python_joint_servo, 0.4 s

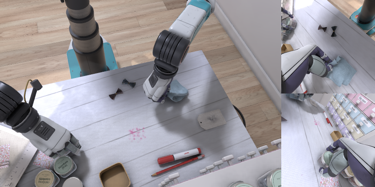R joints 79 46 -90 90 77 -40 1, 600 -134 778, 0 0 -100, 71 71 0, 63, tips 15 8 122, 24 87 123, 6 87 123, -9 31 79, -18 32 70. L joints 60 40 -58 97 63 -93 -43, 527 203 790, 7 54 -84, -5 84 54, 0, tips 16 -40 121, 23 -54 121, 5 -52 121, -8 -29 64, -17 -31 57. Torso joints 327. Camera 823 -4 1405, -45 18 -88, 30 95 5
right.servo_j([1.372, 0.798, -1.573, 1.578, 1.337, -0.705, 0.025])
right.gripper.move(0.063)
right.move_thumb(0.015, 0.008, 0.122)
right.move_index(0.024, 0.087, 0.123)
right.move_middle(0.006, 0.087, 0.123)
right.move_ring(-0.009, 0.031, 0.079)
right.move_little(-0.018, 0.032, 0.070)
left.servo_j([1.050, 0.702, -1.014, 1.686, 1.106, -1.615, -0.757])
left.gripper.move(0.000)
left.move_thumb(0.016, -0.040, 0.121)
left.move_index(0.023, -0.054, 0.121)
left.move_middle(0.005, -0.052, 0.121)
left.move_ring(-0.008, -0.029, 0.064)
left.move_little(-0.017, -0.031, 0.057)
torso.move(0.327)

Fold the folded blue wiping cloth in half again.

right.servo_j([1.373, 0.798, -1.573, 1.579, 1.335, -0.705, 0.028])
right.move_thumb(0.015, 0.009, 0.122)
right.move_ring(-0.009, 0.031, 0.078)
right.move_little(-0.018, 0.033, 0.070)
left.servo_j([1.021, 0.678, -1.003, 1.650, 1.112, -1.551, -0.772])
left.move_thumb(0.017, -0.056, 0.114)
left.move_index(0.022, -0.045, 0.118)
left.move_middle(0.006, -0.046, 0.119)
left.move_ring(-0.008, -0.029, 0.063)
left.move_little(-0.016, -0.031, 0.059)
